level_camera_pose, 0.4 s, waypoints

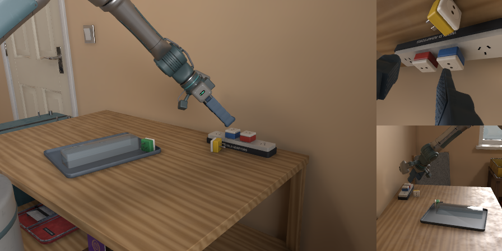R 110 269 997, 66 74 9, -15 2 99, 51. Base. Camera 1152, -1 28 96, 100 2 0
R527567499566574509485502599051 B500500500

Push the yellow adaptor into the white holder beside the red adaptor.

R515570504566571474537500593051
